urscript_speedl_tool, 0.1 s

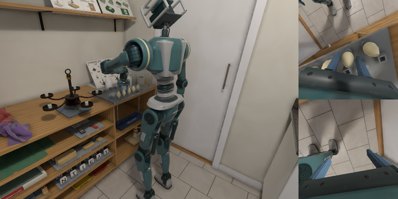R 278 939 1366, 0 100 0, 67 0 74, 110. L -211 560 1402, 1 100 0, -97 0 -24, 46. Base. Camera 1421, 2 41 91, 100 -5 0

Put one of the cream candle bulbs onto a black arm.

speedl(in_tool([0.000, 0.000, 0.000, 0.00, 0.00, 0.00]), a=5) # right
rq_move(0) # right
speedl(in_tool([-0.002, 0.001, 0.008, 0.00, 0.00, 0.00]), a=5) # left
rq_move(147) # left
set_base([0.000, 0.000, 0.00])
